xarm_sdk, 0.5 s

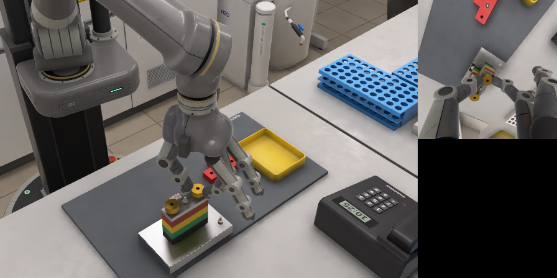R 698 27 132, 1 0 -100, 79 62 1, 17, tips 0 -22 175, 30 102 173, 0 19 177, -30 102 173. Base. Camera 1232 -297 769, -64 41 -65, 53 85 2
arm.set_servo_cartesian([698.4, 26.6, 132.0, 179.7, 0.1, 128.1])
arm.set_gripper_position(97)
arm.move_thumb(0.0, -21.6, 175.0)
arm.move_index(30.3, 101.6, 173.3)
arm.move_middle(0.0, 19.2, 177.0)
arm.move_ring(-30.3, 102.1, 172.8)
base.move(0.0, 0.0, 0.0)

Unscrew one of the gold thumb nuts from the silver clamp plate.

arm.set_servo_cartesian([698.5, 26.7, 132.2, 179.8, 0.2, 143.9])
arm.set_gripper_position(134)
arm.move_thumb(0.0, -25.9, 175.3)
arm.move_index(30.3, 104.5, 171.8)
arm.move_middle(0.0, 22.8, 177.5)
arm.move_ring(-30.3, 104.8, 171.3)
